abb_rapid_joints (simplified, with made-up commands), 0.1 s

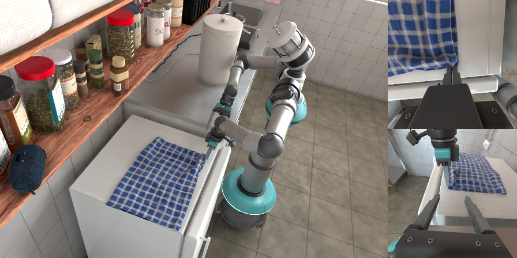R joints 70 22 -99 116 -132 25 19, 288 201 937, 4 86 -50, 100 -3 4, 64. L joints 57 94 -80 132 70 -65 42, 273 328 874, 14 0 -99, -1 -100 0, 2. Torso joints 251. Camera 116 1299 1926, 18 -72 -67, -93 -35 12
T_ROB_R: MoveAbsJ [69.9,22.2,-98.9,115.5,-132.3,25.4,18.6], v10, fine, tool0;
T_ROB_R: g_MoveTo 63.7;
T_ROB_L: MoveAbsJ [57.2,93.6,-80.4,131.6,69.7,-65.3,42.4], v10, fine, tool0;
T_ROB_L: g_MoveTo 1.9;
Set_torso [251.2];

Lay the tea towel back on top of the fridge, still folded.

T_ROB_L: MoveAbsJ [57.2,92.0,-80.1,130.4,69.6,-65.8,42.5], v80, fine, tool0;
T_ROB_L: g_MoveTo 0.0;
